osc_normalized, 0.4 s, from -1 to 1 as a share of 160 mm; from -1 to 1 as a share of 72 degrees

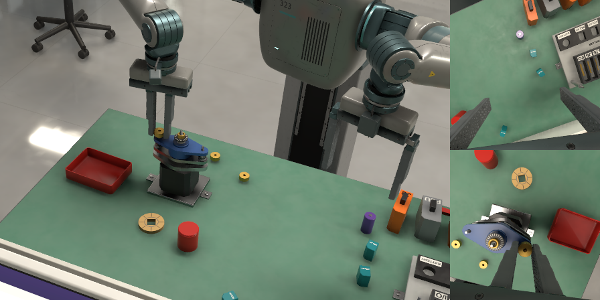R 590 -104 151, 0 0 -100, 36 -93 1, 25. L 582 371 265, 0 0 -100, 0 100 0, 128. Camera 1545 634 1051, -68 -40 -62, -56 83 8

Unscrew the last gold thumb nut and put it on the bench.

[-0.001, 0.000, 0.001, -0.003, 0.003, 0.682, 1.00, 0.000, 0.001, 0.000, 0.000, 0.000, 0.000, -1.00]
